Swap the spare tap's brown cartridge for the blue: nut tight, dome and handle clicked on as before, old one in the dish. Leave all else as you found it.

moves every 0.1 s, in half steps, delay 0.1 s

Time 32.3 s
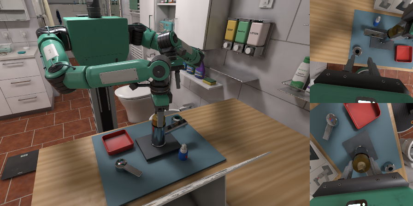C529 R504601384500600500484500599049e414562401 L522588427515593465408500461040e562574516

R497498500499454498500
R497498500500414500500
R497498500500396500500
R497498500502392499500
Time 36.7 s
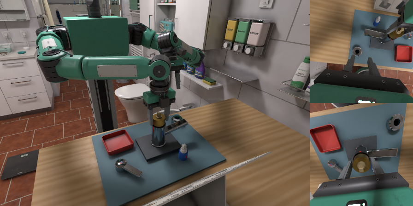C529 R504601384500600500597500525057e412550398 L522588427515593465408500461040e562574517

R496498501500610500500
R496498501500608500500
R496498501500608500500
R497498503500610500500
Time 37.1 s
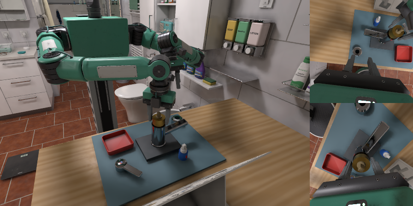C529 R504600384500600500590500455057e412552398 L522588427515593465408501461040e562574516

R498498501500610500500
R498498501500610500500
R496498501500608500500e507516505
R496498501500608500500
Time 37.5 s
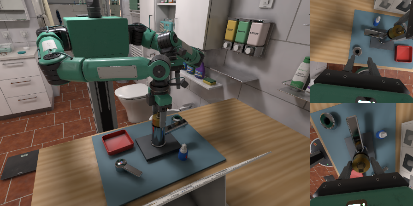C529 R504600384500600500528500404057e412553398 L522588427515593465408500461040e562574516

R496498501498608501500
R497498503498610501500
R497498503500610500500
R497498503500610500500
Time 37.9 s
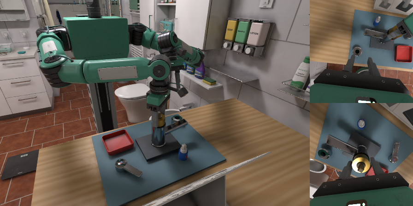C529 R504600384500600500440500420057e412556399 L522588427515593465408500461040e562574516

R497498500500608500500
R497498500500608500500
R496498501500610500500
R497498503500610500500
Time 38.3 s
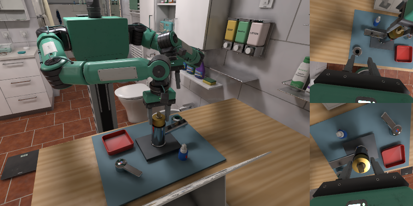C529 R504600383500600500402500479057e412557399 L522588427515593465408500461040e562574516

R497498503500610500500
R498498501498610501500e511514509
R497498500498608501500
R496498501500608500500
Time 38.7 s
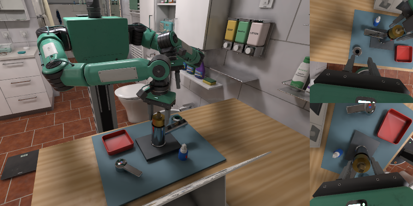C529 R504601384500600500418500558057e413559400 L522588427515593465408501461040e562574516

R496498501500608500500
R496498501500602500500
R497498503500564500500
hold
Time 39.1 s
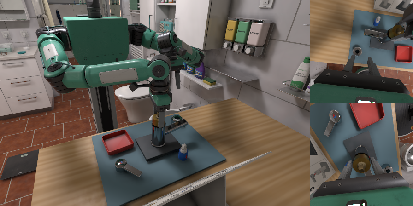C529 R504601384500600500483500599057e413562401 L522588427515593465408500461040e562574516

hold
R497498500500500500482
hold
hold
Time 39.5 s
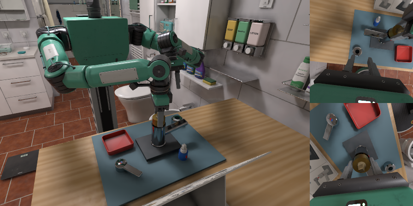C529 R504601384500600500484500599049e413562401 L522588427515593465408500461040e562574516

hold
R496498501499492498500
R496498501499454498500
R496498501500414500500
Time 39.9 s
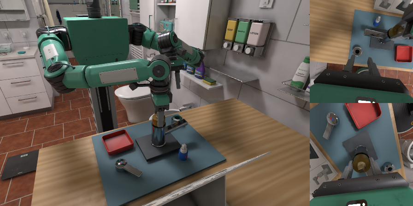C529 R504601384500600500478500597049e413562401 L522588427515593465408500461040e562574516

R496498501500394500500
R497498500500390500500
R497498500500392500500
R496498501500392500500e501496502
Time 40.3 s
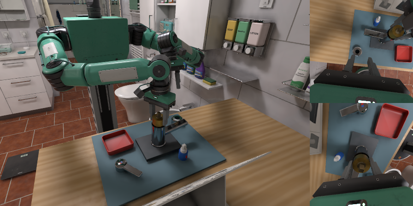C529 R504600384500600500411500545049e413558400 L522588427515593465408501461040e562574516

R496498501500390500500
R496496501500390500500
R496496501500390500500
R496496501502390499500
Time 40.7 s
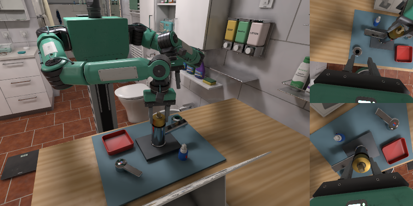C529 R504600384500600500406500465049e412557399 L522588427515593465408500461040e562574516

R496496501502390499500
R496496501500392500500
R496496501500392500500
R496496501502390499500
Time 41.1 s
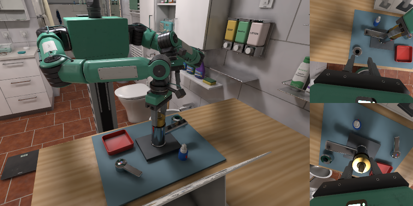C529 R504600384500600500453500412049e412555399 L522588427515593465408500461040e562574516

R496496501502390499500
R496496501500390500500
R496496501500392500500
R496496501500390500500
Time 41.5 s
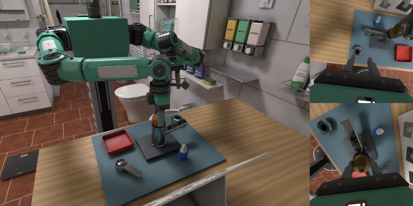C529 R504600384500600499533500406049e412553398 L522588427515593465408500461040e562574516

R494496500500390500500e505504503
R494496500500392500500
R496496498500392500500
R497496500500392500500
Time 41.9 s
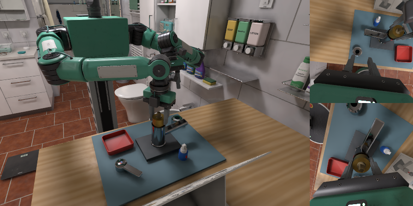C529 R504600384500600500595500469049e412552398 L522588427515593465408500461040e562574517

R497496500500390500500
R496496498500390500500
R496496498500390500500
R496496498500392500500
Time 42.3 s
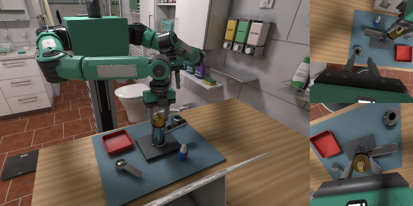C529 R504600384500600500592500540049e411551398 L522588427515593465408500461040e562574516

R496496498500392500500
R496496498500398500500
R496496498500436500500
hold
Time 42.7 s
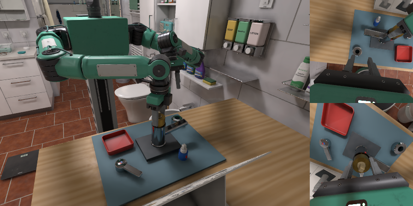C529 R504600384500600500537500593049e411549398 L522588427515593465408500461040e562574517

hold
hold
R497498500500500500510
R497498500500500500508
hold
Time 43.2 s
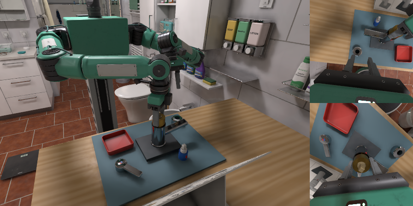C529 R504600384500600500535500594057e411549398 L522588427515593465408500461040e562574516

hold
R497496503500522500500
R496496501500558500500
R496498501500584500500
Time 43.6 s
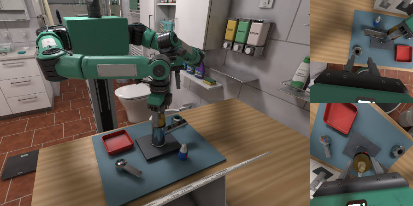C529 R504600384500600500547500588057e412549398 L522588427515593465408500461040e562574517

R496500501500592500500
R497498503500592500500
R498498501500592500500e507510505
R497498500500592500500
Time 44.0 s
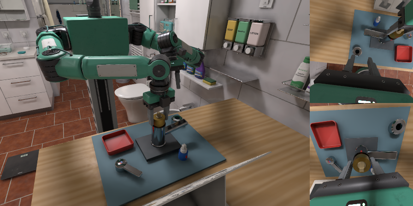C529 R504600384500600500588500547057e412550398 L522588427515593465408500461040e562574517

R496498501500592500500
R496496501500594500500
R496498501500594500500
R497498503500592500500
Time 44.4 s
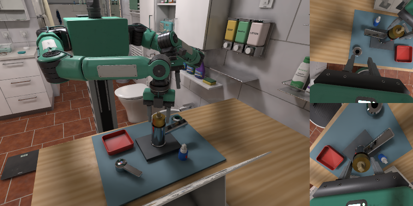C529 R504600384500600500598500479057e412551398 L522588427515593465408501461040e562575516

R497498503500592500500
R498498501499570498500
R497498500499534498500
hold
